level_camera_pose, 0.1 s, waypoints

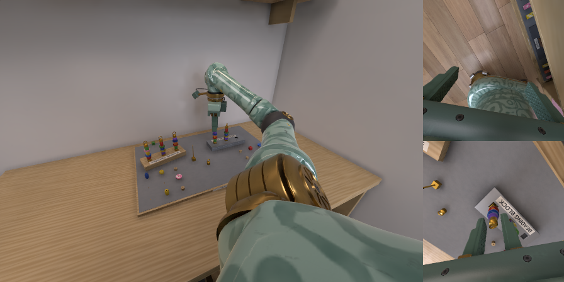R 15 319 631, 0 100 0, 13 0 99, 25. L -300 702 -154, 0 100 0, 28 0 96, 110. Base. Head -74 32. Camera 1283, 0 53 85, 100 0 0
R504580408500600500513500599025 L425675211500600500528500596110 B500500500 E500500

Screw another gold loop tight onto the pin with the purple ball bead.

R504580407500600500488500599025 E501500
